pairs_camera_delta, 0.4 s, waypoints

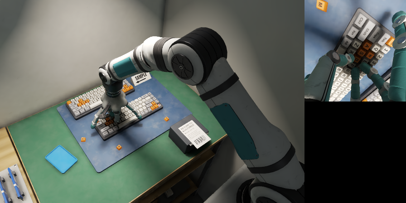R -156 63 1041, -6 65 75, -28 -74 62, 18, tips 0 -16 146, 98 -32 140, 11 14 146, -9 14 146, -97 -32 141. Base. Camera 895, 5 -65 -75

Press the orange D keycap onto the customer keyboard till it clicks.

position x=-1 y=+2 z=-2 grip=-4 thumb thumb_x=+0 thumb_y=+3 thumb_z=+0 index index_x=+14 index_y=-5 index_z=-11 middle middle_x=-3 middle_y=-3 middle_z=+1 ring ring_x=+1 ring_y=-2 ring_z=+0 little little_x=-15 little_y=-5 little_z=-12 | base forward=+0 left=+0 turn_left=+0.0
